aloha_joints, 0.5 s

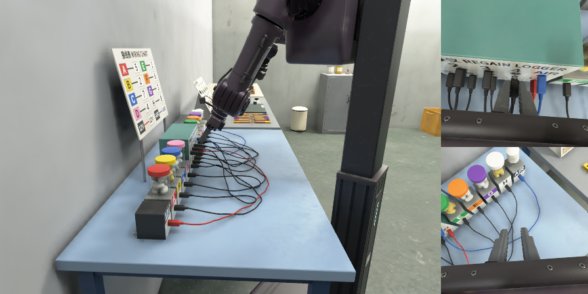R joints 38 57 -43 121 -78 -46 -50, 495 -225 284, 53 0 -85, 0 -100 0, 20. L joints 24 14 -68 82 43 -83 -123, 504 79 100, 43 32 -84, 59 -81 0, 13. Torso joints 917. Base. Camera -316 958 462, 60 -73 -31, -77 -63 0
[0.421, 0.241, -1.188, 1.426, 0.757, -1.452, -2.141, 0.12, 0.668, 0.992, -0.755, 2.112, -1.359, -0.806, -0.865, 0.18, 0.917, 0.000, 0.000, 0.000]

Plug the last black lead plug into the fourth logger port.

[0.408, 0.227, -1.133, 1.404, 0.777, -1.419, -2.209, 0.00, 0.674, 0.985, -0.756, 2.106, -1.367, -0.807, -0.862, 0.18, 0.916, 0.000, 0.000, 0.000]
